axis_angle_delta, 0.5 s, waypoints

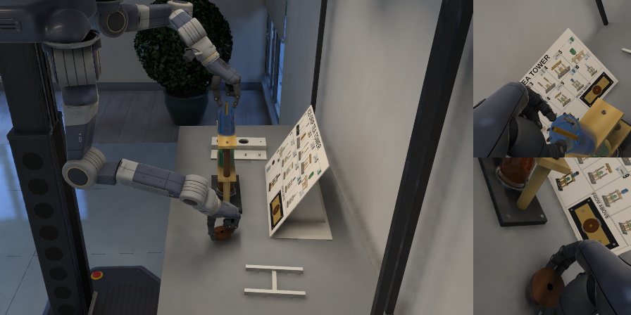R 426 -167 29, 0 0 -100, 77 64 -1, 50, tips 15 14 124, 24 80 125, 6 80 125, -10 40 60, -21 39 54. L 450 68 346, 1 -1 -100, -94 35 -1, 17, tips 15 -24 124, 16 -69 125, 6 -44 71, -10 -41 64, -22 -40 58. Base. Camera 384 -1288 939, 6 86 -50, 100 -6 2

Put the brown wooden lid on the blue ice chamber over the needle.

right position: 0.0 1.3 10.7; rotation: 0.24 0.75 0.62 0.1; gripper: 3.5; thumb: 0.0 1.4 -0.2; index: -0.1 -0.7 -0.1; middle: 0.0 -0.8 -0.2; ring: 0.0 0.2 -0.3; little: 0.0 0.1 -0.2
left position: 0.0 0.7 2.2; rotation: 0.85 0.53 -0.01 0.2; gripper: 1.7; thumb: 0.0 0.0 0.0; index: 0.0 0.1 0.0; middle: 0.0 0.0 0.2; ring: 0.0 0.1 0.2; little: 0.1 0.0 0.1
base: 0.0 0.0 -0.1
